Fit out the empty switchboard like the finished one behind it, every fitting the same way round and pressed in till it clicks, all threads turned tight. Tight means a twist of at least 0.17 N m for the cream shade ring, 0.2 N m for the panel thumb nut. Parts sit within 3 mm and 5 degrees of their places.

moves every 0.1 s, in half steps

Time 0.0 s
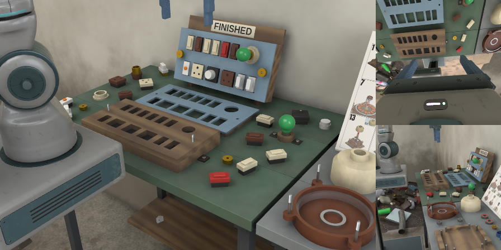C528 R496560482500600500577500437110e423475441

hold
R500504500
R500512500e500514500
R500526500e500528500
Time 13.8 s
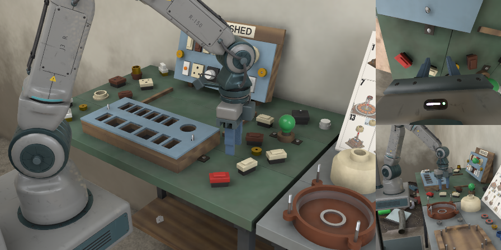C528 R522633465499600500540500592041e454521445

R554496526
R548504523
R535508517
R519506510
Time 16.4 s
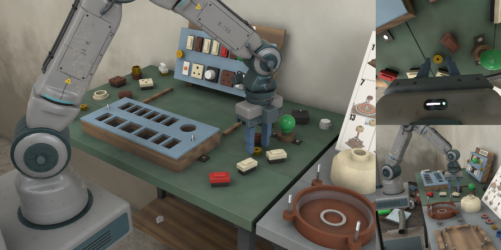C528 R536638472499600500581500559041e468529452

R498522501
R500516500
hold
hold
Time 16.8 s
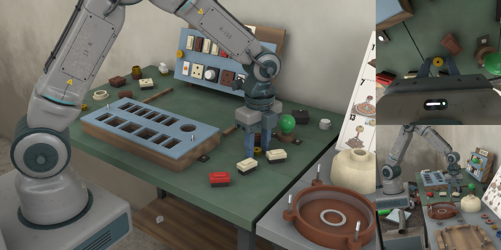C528 R536641472499600500581500559041e469530452

hold
R500500500500500500472
hold
hold
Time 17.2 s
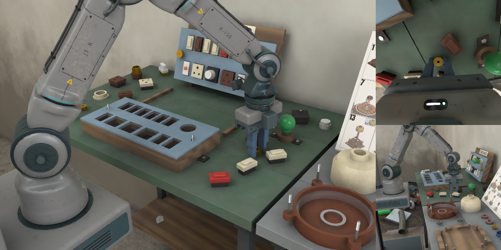C528 R536641472499600500581500559023e469530452

hold
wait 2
R494480501
R484458500500494500500
R457438502500470500500
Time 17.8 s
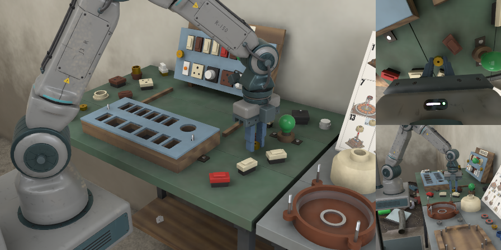C528 R534636472500600500578500562023e466528451

R428432502500442500500
R404436502500420500500
R391446503500406500500
R392462504501408502500
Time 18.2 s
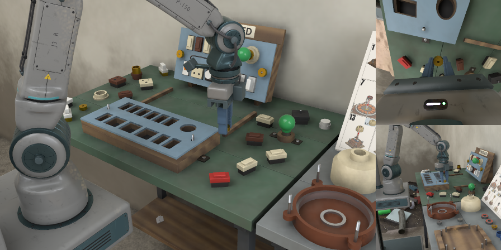C528 R514623472500600500530500595023e447519445

R398476503499420503500
R419496503499440503500
R442512503500460500500
R467518503500478500500
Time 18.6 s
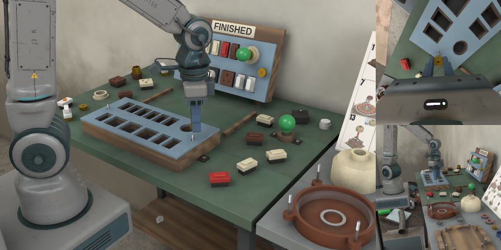C528 R498623473500600500491500600023e433515443

R487516501
R497510499501498502500
R500506500
R500502500500500500500
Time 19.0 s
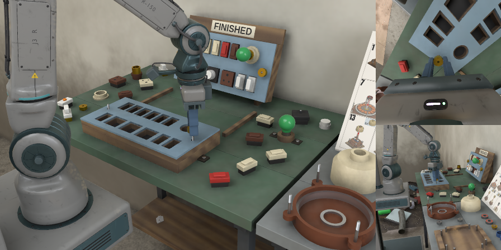C528 R497625473499600500489500599023e433515443

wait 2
R500500500
R500502500
R500506500
R500508500
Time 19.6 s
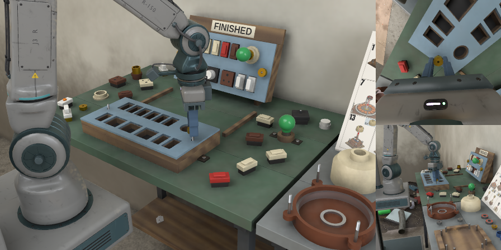C528 R497626473499600500489500599023e433515443

R500510500
R500512500
R500512500
R500512500
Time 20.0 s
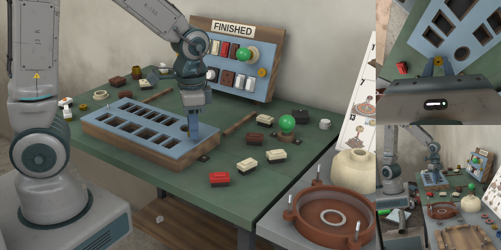C528 R497628473499600500489500599023e435516443

R500512500
R500512500
R500500500
hold
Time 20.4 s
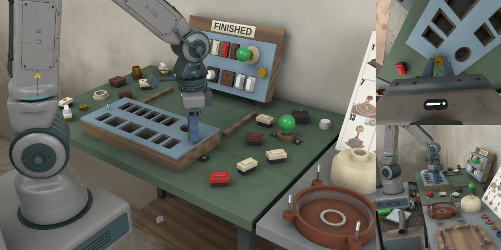C528 R497629473499600500489500599023e436516444

hold
hold
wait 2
R500500500500546500500
R500500500500592500500
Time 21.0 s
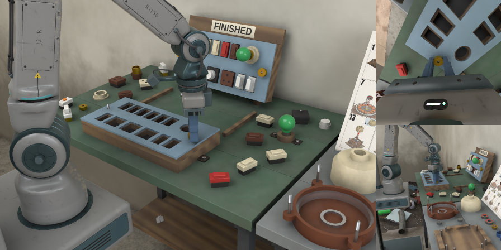C528 R497629473499600500501500600023e436516444

R500500500500612500500
R500500500500612500500
R500500500500612500500
R500500500500614500500
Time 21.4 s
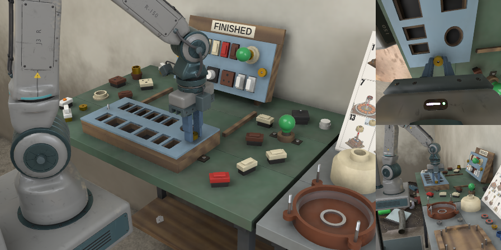C528 R497629472499600500573500568023e435516444

R500500500500614500500
R500500500500614500500
R500500500500614500500
R502500499500614500500
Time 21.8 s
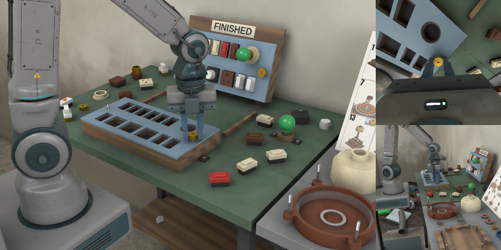C528 R497629472500600500600500493023e435516444

R502500499500614500500
R502500499500614500500
R502500499500614500500
R502500499500614500500
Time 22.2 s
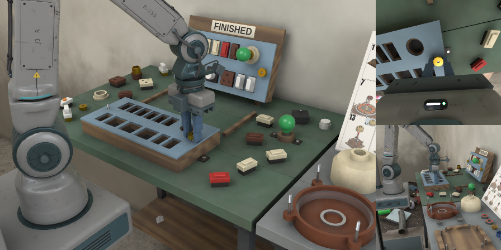C528 R497629472500600500562500422023e434516445

R502500499500614500500
R502500499500614500500
R502500499500614500500
R502502499500614500500
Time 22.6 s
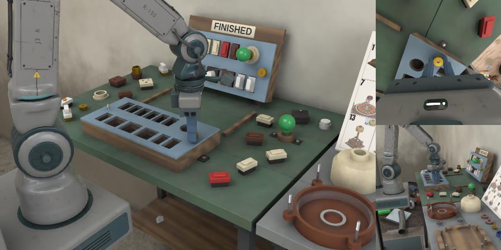C528 R497629473500600500485500401023e434516445

R502500499500614500500
R502500499500614500500
R501500497500614500500
R501500497500614500500
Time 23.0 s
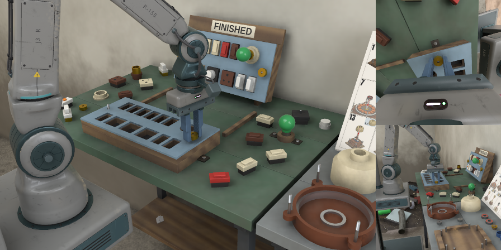C528 R497629473500600500417500444023e434516445

R501500497500614500500
R501500497500614500500
R501500497500614500500
R501500497500614500500
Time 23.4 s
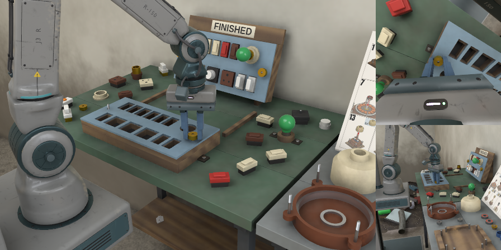C528 R497629473500600500403500523023e434516446

R501500497500614500500
R501500497500606500500
R499500498500568500500
R499500498500526500500
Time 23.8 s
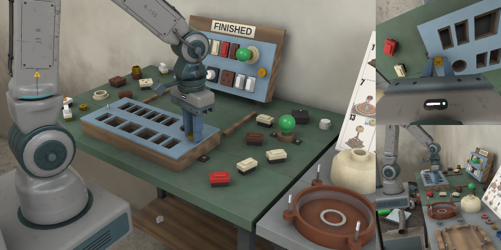C528 R497629473500600500440500580023e434516446

hold
hold
R498500497500454500512
R498500497500406500500
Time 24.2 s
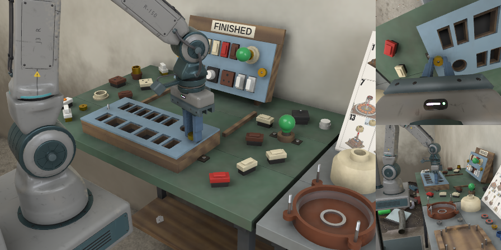C528 R497629473500600500433500574029e434516446

R498498497500384500500
R500498500500384500500
R500500500500386500500
R500500500500384500500
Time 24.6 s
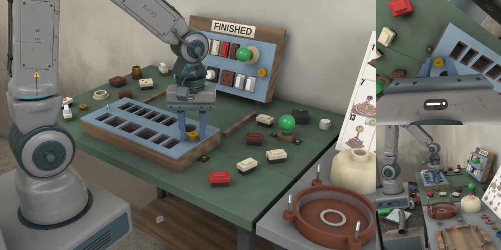C528 R497629472500600500400500500035e434516446

R500500500500384500500
R502500499500384500500
R502500499500386500500
R500500500500386500500
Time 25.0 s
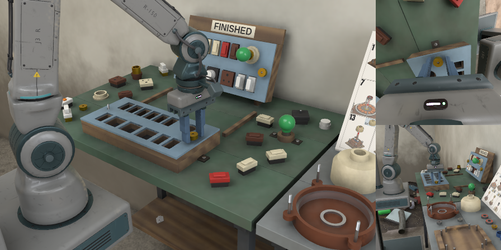C528 R497629472500600500433500426035e434516445

R500500500500384500500
R500500500500384500500
R501500502500384500500
R500500500500386500500
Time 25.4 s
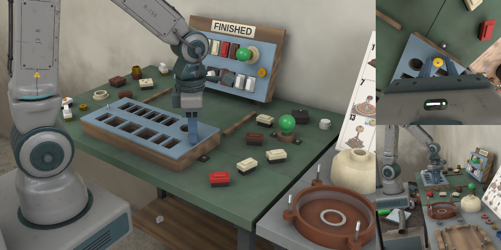C528 R497629472500600500511500401035e434516445

R502500499500386500500
R500500500500384500500
R501500502500384500500
R500500500500384500500
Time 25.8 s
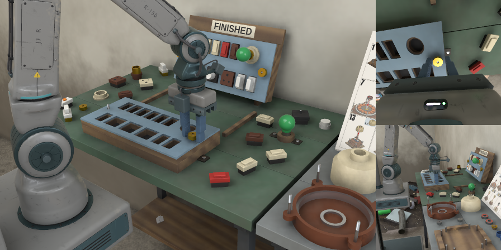C528 R497629472500600500581500441035e435516445

R500500500500384500500
R498500501500386500500
R498500501500386500500
R498500501500384500500
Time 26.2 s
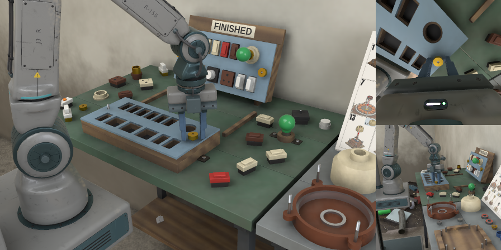C528 R497629473499600500598501520035e435516445

R500498500500384500500
R500498500500386500500
R500500500500386500500
R500500500500384500500
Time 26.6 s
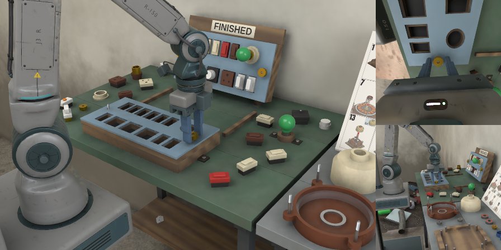C528 R497629473499600500550501586035e435516444

R500500500500384500500
R500500500500392500500
R499500498500432500500
R499500498500474500500
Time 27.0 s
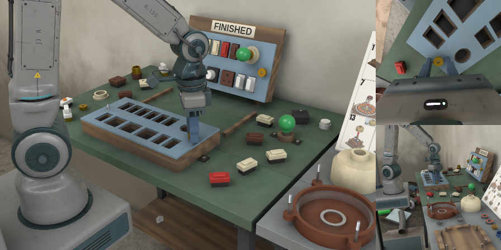C528 R497629473500600499482500598035e435516444

hold
hold
R501500502500546500477
R501500502500594500500
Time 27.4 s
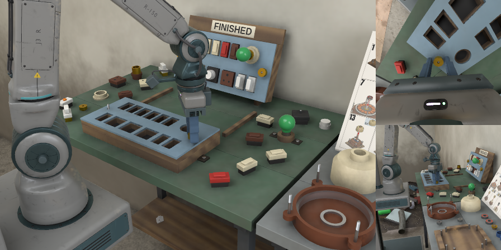C528 R497629473500600499492501600025e435516444

R500500500500614500500
R502500499500616500500
R502500499500616500500
R502500499500616500500
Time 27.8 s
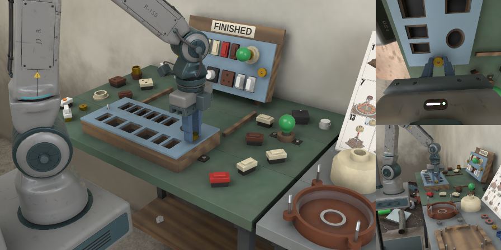C528 R497629473499600500568501573024e435516445

R502500499500616500500
R502500499500616500500
R502500499499616498500
R502500499499616498500
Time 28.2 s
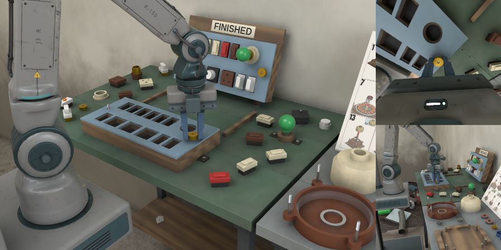C528 R497629473499600500600501498024e435516445

R502500499500616500500
R502500499500616500500
R501500497500616500500
R501500497500614500500
